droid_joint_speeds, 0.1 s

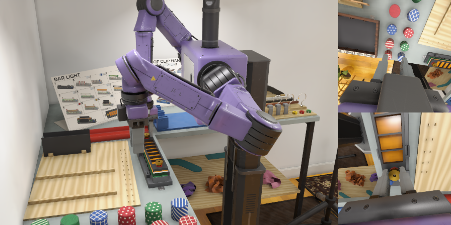R joints 146 -9 27 139 -45 -12 157, 289 -118 919, -1 0 -100, 98 19 -1, 25. L joints 145 101 59 124 -20 -152 97, 350 420 1133, 0 0 -100, 10 -99 0, 32. Torso joints 817. Base. Camera 378 1251 1540, -13 -93 -36, -99 14 -1

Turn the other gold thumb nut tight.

[-0.05, 0.14, 0.03, 0.01, -0.44, -0.14, -0.54, 0.80, 0.00, 0.00, 0.01, 0.00, 0.01, -0.01, 0.01, 0.66, 0.000, 0.000, 0.000, 0.00]
